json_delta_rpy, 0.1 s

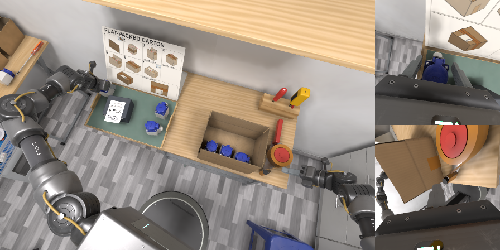R 575 -294 129, -9 76 -64, 7 -64 -77, 0. L 533 676 65, 44 9 -89, 20 -98 0, 72. Base. Camera 256 17 1046, 29 17 -94, 51 -86 1

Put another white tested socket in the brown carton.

{"left": {"position": {"x": 0.0, "y": 0.0, "z": -0.6}}}
